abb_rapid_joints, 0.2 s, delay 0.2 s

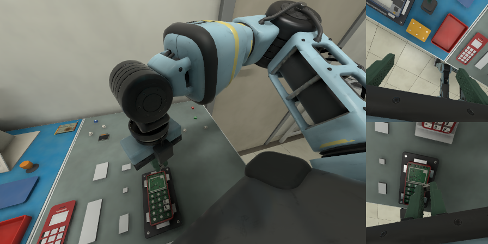R joints 149 30 -100 125 110 -81 85, 378 -89 108, 0 0 -100, 11 -99 0, 13. L joints 145 70 -80 114 -70 114 -131, 417 365 213, 0 0 -100, 0 -100 0, 110. Torso joints 300. Base. Head -35 43. Camera 214 -47 404, 60 -42 -68, -57 -82 0
T_ROB_R: MoveAbsJ [149.2,30.2,-99.8,125.2,109.9,-80.6,84.8], vmax, fine, tool0;
T_ROB_R: g_MoveTo 12.6;
T_ROB_L: MoveAbsJ [144.9,69.8,-80.0,113.6,-70.1,113.7,-131.3], vmax, fine, tool0;
T_ROB_L: g_MoveTo 110.0;
Set_torso [299.8];
Set_base [0.0,0.0,0.0];
Set_head [-34.9,43.0];

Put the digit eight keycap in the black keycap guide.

T_ROB_R: MoveAbsJ [150.3,24.3,-103.4,130.4,107.8,-73.4,111.0], vmax, fine, tool0;
T_ROB_R: g_MoveTo 9.3;
T_ROB_L: MoveAbsJ [145.4,69.6,-79.7,113.4,-69.8,114.2,-131.1], vmax, fine, tool0;
Set_torso [296.2];
Set_base [-0.1,0.2,0.0];
